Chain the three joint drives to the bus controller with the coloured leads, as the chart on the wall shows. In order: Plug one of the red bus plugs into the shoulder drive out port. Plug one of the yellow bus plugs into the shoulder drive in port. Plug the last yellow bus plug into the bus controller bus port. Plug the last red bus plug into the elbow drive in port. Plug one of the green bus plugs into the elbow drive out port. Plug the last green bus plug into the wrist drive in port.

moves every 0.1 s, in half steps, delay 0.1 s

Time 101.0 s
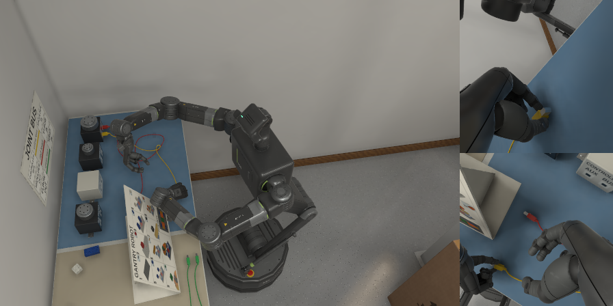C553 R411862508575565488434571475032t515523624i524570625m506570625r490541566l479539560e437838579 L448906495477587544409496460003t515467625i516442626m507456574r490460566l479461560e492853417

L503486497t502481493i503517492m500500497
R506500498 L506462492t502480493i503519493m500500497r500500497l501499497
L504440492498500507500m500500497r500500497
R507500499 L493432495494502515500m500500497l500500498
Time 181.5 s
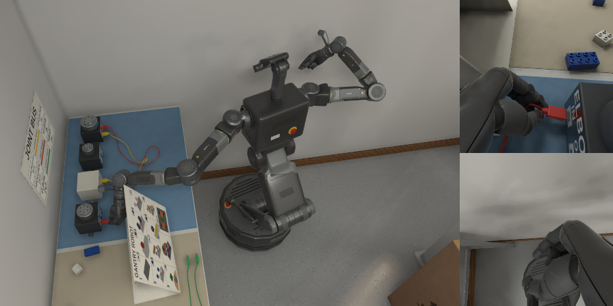C553 R606832653427555460499558581018t515524625i515570625m507544574r490541566l479539559e693833611 L374902458446583486448480583000t514453622i525447626m505451622r490460560l479461554e464848492

L463494512500496503500
Lr500499498l500499499
L465494511
hold
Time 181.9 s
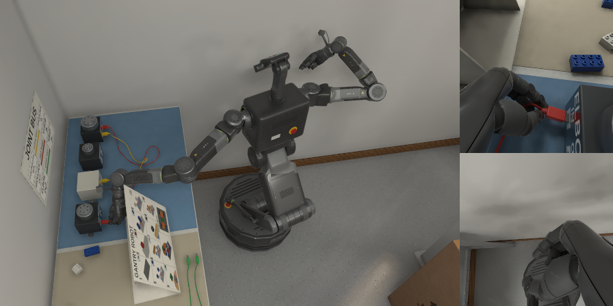C553 R607832653427554459498558581018t515524625i515570625m507544574r490541566l479539559e693833611 L374902458447583482442481579000t514453622i525447625m505451622r490459558l479460552e460848495

Lr499499499l500499499
hold
hold
L463494512499504506500
L463494515499502506500
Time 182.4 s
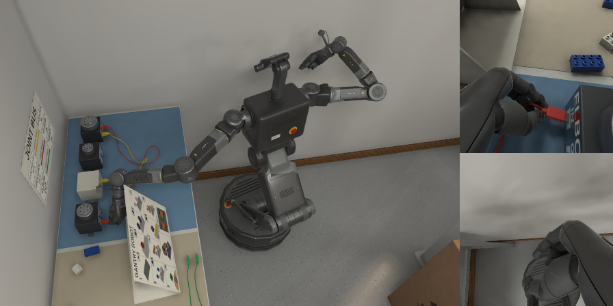C553 R606832653427555460499558581018t515524625i515570625m507544574r490541566l479539559e693833611 L374902458448583482442481579000t514453622i525447625m505451622r490458556l478458551e460848495

L463494515499500506500
L463494515500500503500
L463494515500502503500m500513493r500499500
L463494515498502504500
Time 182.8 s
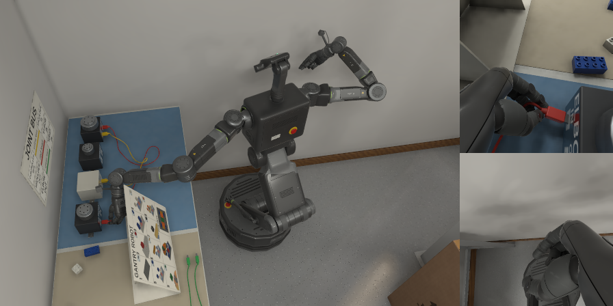C553 R606832653427555460499558581018t515524625i515570625m507544574r490541566l479539559e693833611 L374902458449583479438481576000t514453622i525447625m505451622r490458556l478458551e459848496

L463494515499504506500t505473484i494517492m500512494
Lt504477488i495515493m500510495
Lt503484492i495513495m500508496r500500501l501500501
Lt502490496i495510496m501505498l501501501
